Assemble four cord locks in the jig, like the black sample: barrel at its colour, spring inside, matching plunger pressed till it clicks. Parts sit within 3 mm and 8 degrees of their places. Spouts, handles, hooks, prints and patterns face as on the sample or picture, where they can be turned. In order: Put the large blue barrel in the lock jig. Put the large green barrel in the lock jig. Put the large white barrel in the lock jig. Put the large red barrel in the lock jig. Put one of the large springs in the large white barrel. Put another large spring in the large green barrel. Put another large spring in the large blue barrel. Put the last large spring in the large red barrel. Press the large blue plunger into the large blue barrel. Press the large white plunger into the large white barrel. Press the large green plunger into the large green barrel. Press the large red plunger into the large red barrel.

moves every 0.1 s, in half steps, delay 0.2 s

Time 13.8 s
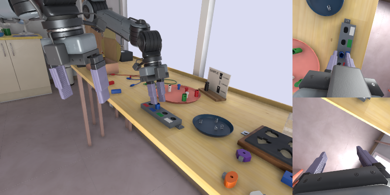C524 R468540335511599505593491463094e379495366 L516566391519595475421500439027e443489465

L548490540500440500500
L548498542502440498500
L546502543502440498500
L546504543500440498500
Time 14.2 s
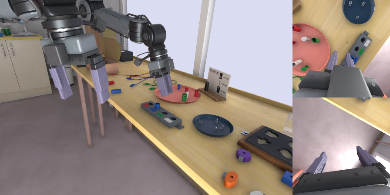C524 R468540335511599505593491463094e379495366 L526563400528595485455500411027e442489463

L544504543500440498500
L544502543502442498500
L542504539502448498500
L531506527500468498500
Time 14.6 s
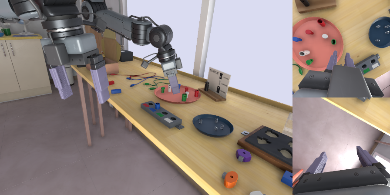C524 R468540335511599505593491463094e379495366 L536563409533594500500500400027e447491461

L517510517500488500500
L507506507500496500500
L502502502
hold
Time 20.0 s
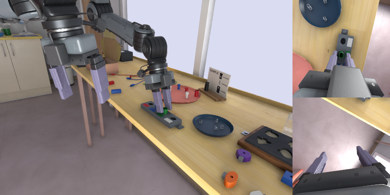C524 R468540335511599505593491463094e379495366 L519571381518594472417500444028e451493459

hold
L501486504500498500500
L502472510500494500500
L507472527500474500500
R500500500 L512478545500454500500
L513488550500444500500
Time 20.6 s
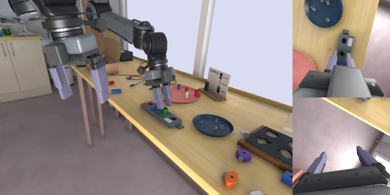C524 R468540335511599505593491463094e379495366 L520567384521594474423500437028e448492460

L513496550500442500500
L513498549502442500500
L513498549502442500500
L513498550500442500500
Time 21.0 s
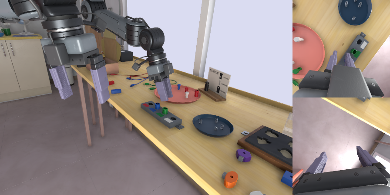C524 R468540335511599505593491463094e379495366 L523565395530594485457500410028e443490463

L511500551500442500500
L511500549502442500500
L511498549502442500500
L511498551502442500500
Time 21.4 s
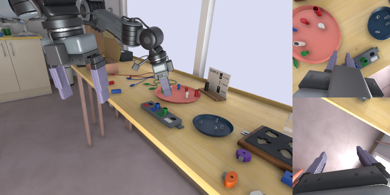C524 R468540335511599505593491463094e379495366 L526565406533594500501500400028e443490463

L509500551502442500500
L509498549500444500500
L509498549500444500500
L509500549502442500500
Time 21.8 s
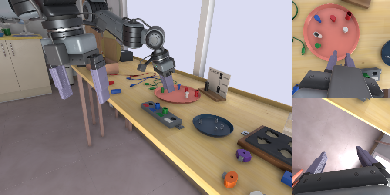C524 R468540335511599505593491463094e379495366 L528564417530594514544500410028e446491461

L509500549502442500500
L507498550500442500500
L507498550500442500500e551502511
L506500548502446500500e554496527
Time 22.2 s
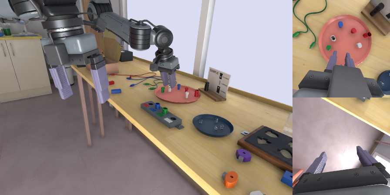C524 R468540335511599505593491463094e379495366 L529564428521594526579499439028e453493458

L509500549502454500500e539494526
L505504538500472502500e512498508
L502508522500488502500
L501506508
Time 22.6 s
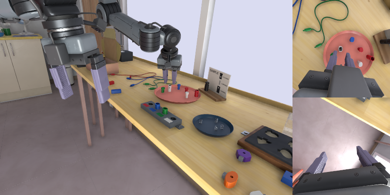C524 R468540336511599505593491463094e379495366 L531564438511594532595500469028e460493462

hold
hold
L500500502
hold
L500502500
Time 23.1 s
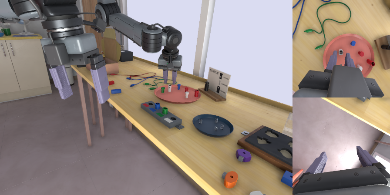C524 R468540335511599505593491463094e379495366 L531565439510594532595500470028e459493461

L503510504500502500500
L503520508500504500500
L499526508
L501526508500502498482
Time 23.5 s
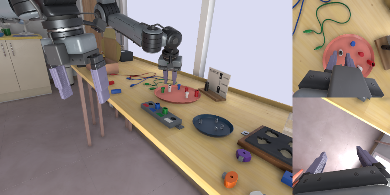C524 R468540335511599505593491463094e379495366 L532567440510594532595500469028e456494458

L503518506
L500510502500500500500
hold
L500500500
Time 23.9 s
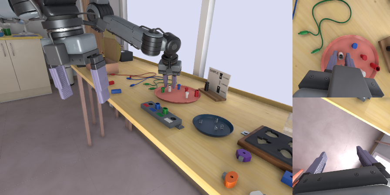C524 R468540335511599505593491463094e379495366 L532571442511594532595500468027e452495453

hold
hold
L500500500500500500495
L500500500500500500504
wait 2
L499486496500502500500
L500474490500506500500
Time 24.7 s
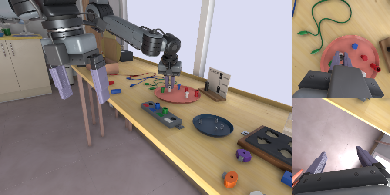C524 R468540335511599505593491463094e379495366 L532572442511594532595500468015e452495453

L501476471500524500500
L499484449500544500500
L498490441500552500500
L498496443500556500500
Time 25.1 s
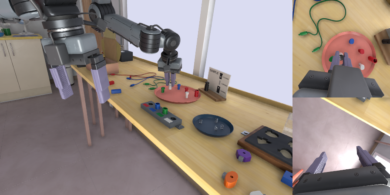C524 R468540335511599505593491463094e379495366 L532567435517594529587500451015e453493458

L500498445500556500500
L498498445498556500500
L498498443498556500500
L498498443500556500500
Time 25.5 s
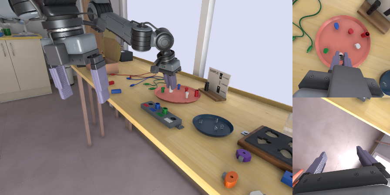C524 R468540335511599505593491463094e379495366 L531566423527594520558500419015e450492460

L498498443500556500500
L496498446498556500500
L494498446498556500500e491496506
L496498444500556500500
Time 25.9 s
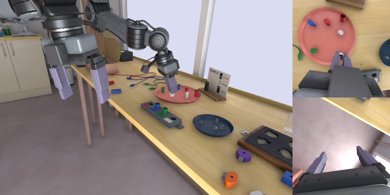C524 R468540335511599505593491463094e379495366 L531566409533594504513500401015e447491461

L496498444500556500500
L496498442498556502500
L494500444498556502500
L494500444500556500500
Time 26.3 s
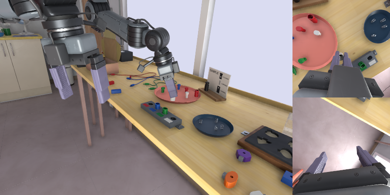C524 R468540335511599505593491463094e379495366 L530565397532594492474500403015e448492461

L492498445500556500500
L492496445498556500500
L492498445498556500500
L493500446500556502500
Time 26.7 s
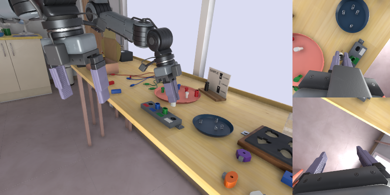C524 R468540335511599505593491463094e379495366 L528565385526594479436500423015e450493457

L493498446500550502500
L493500446498540500500
L493506463500524500500
L496508480
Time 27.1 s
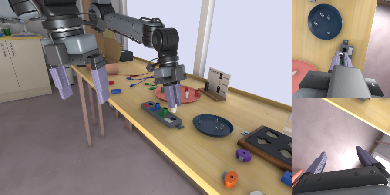C524 R468540335511599505593491463094e379495366 L527565373516594471412500453015e456495450

L499506494500502500500
hold
hold
hold
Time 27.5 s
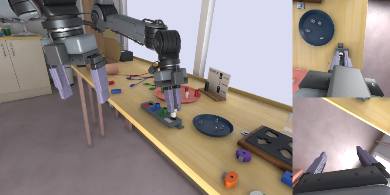C524 R468540335511599505593491463094e379495366 L526566370514594470410500457015e458496449

L500506500
L500512500
L502514500
L502512500
L500512500
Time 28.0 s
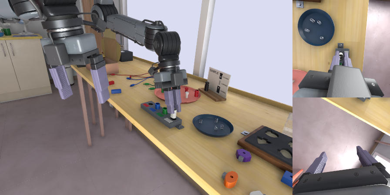C524 R468540335511599505593491463094e379495366 L526568370514594470410500456015e459496449

L498514500
L500512500
L500508500
hold
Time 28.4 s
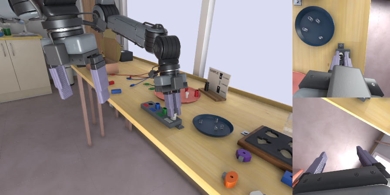C524 R468540335511599505593491463094e379495366 L526571370514594470410500456015e460496450

hold
L500502500500500500512
hold
hold
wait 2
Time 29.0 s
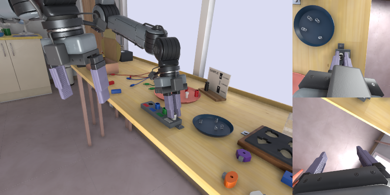C524 R468540335511599505593491463094e379495366 L526571370514594470410500456016e460496450

hold
hold
hold
L500484500
L503468504500496500500
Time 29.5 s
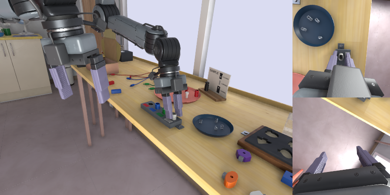C524 R468540335511599505593491463094e379495366 L526571370514594470410500456027e460496450

L511464518500478500500
L524466534500460500500
L530476541500448500500
L530488541500442500500
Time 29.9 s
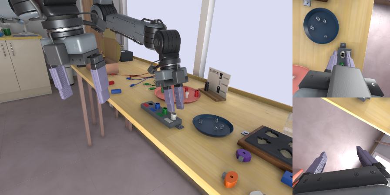C524 R468540335511599505593491463094e379495366 L529564374519594473418500442027e456495451

L529496539500440500500
L530500541500440500500
L528502544502442500500
L528502544502442500500
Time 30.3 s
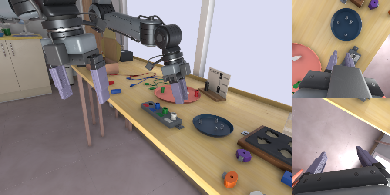C524 R468540335511599505593491463094e379495366 L537562385529594485457499410027e455495454

L528500542500440500500
L528500542500440500500
L528502544502442498500
L526502544502442500500
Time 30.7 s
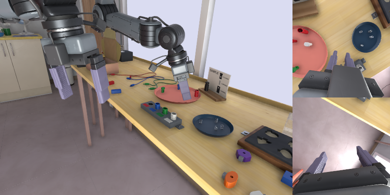C524 R468540335511599505593491463094e379495366 L542563393533595498497499400027e459495454

L526500542500440500500
L526502542500440500500
L524502542502442500500
L524500542502442500500
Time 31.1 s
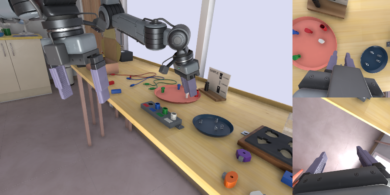C524 R468540335511599505593491463094e379495366 L548563403530594513542499409027e467495452

L524500542502440500500
L523502541500442500500
L523502541500442500500
L521502541502442500500
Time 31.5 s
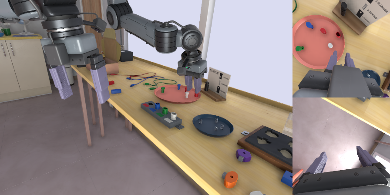C524 R468540335511599505593491463094e379495366 L554564414520594526581500441027e476495449

L524500542502444500500
L524502542500452500500
L518506533500470500500
L509508519500488500500
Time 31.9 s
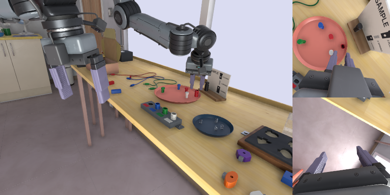C524 R468540335511599505593491463094e379495366 L558564422509594532597500474027e484494444

L503506508
hold
hold
L501510504500510500500
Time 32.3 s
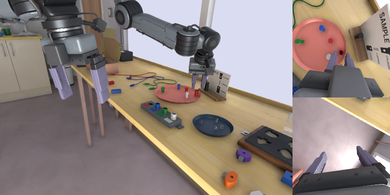C524 R468540335511599505593491463094e379495366 L560565424507594532598500480027e484494443

L501522508500518500500
L499528508500514500500
L501528508500506500483
L503518506
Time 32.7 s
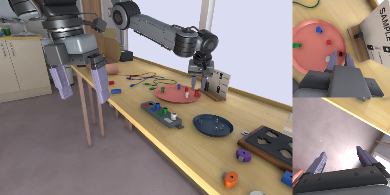C524 R468540335511599505593492463094e379495366 L560569426510594532596500471027e481495441

L503508504
hold
hold
hold
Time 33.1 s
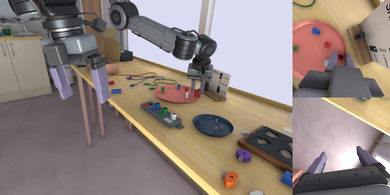C524 R468540335511599505593491463094e379495366 L560572427510594532596500471016e480495439

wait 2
L500484500
L498466498500504500500
L484460491500522500500
L469464485500540500500
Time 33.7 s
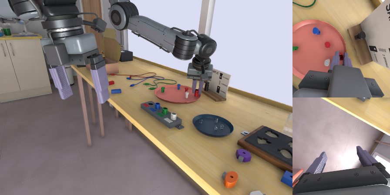C524 R468540335511599505593491463094e379495366 L560569426510594532595500470015e480495442

L460478481500552502500
L464490478500558502500e445498546
L465496476500560500500e437498536
L464500478500560500500e431498524
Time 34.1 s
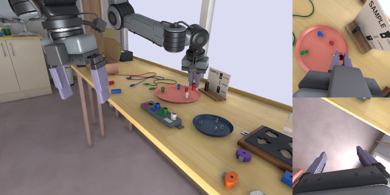C524 R468540335511599505593492463094e379495366 L554562423519594527581500441015e471494454

L461502476500560500500e430496519
L461502476498560500500e432494516
L461502476498560500500e433492514
L461502476500560500500
